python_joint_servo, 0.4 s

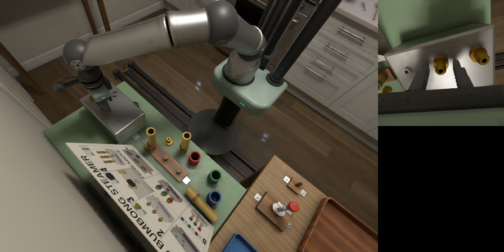R joints -4 51 -46 72 36 71 149, 630 -218 120, 0 0 -100, -17 -99 0, 43. Torso joints 509. Camera 759 230 713, -42 -26 -87, -68 73 11
arm.servo_j([-0.078, 0.887, -0.794, 1.256, 0.622, 1.246, 2.592])
arm.gripper.move(0.043)
torso.move(0.509)

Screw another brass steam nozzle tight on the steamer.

arm.servo_j([0.012, 0.831, -0.606, 1.260, 0.468, 1.191, 1.790])
